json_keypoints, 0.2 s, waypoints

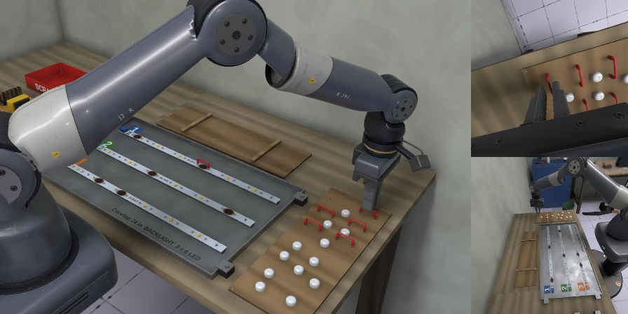R 581 -351 36, 1 0 -100, -100 1 -1, 13. Base. Camera -195 -599 640, 67 50 -55, 60 -80 1
{"arm": {"points": [579.6, -351.1, 155.8, 597.3, -351.1, 36.0, 564.7, -350.8, 35.7]}, "base": [0.0, 0.0, 0.000]}

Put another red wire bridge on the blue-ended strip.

{"arm": {"points": [579.2, -351.3, 146.9, 596.8, -351.3, 27.1, 564.2, -351.0, 26.7]}}
